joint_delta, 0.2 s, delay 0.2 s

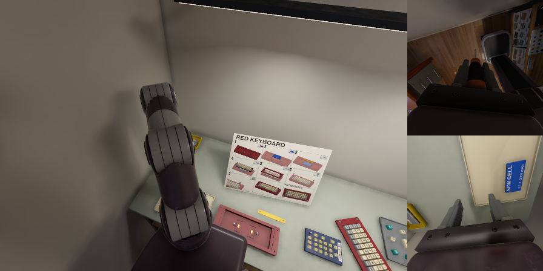R joints 52 39 37 107 4 -6 -55, 236 -413 948, 1 -3 -100, 2 100 -3, 60. L joints 16 -5 44 120 0 21 138, 295 256 1115, 0 0 -100, -44 -90 0, 30. Torso joints 896. Base. Head -69 50. Camera -31 -74 1767, 23 -60 -77, -93 -36 0

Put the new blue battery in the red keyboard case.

R384456592593447373668500 L499500500500501501500470 B500500500 E500500
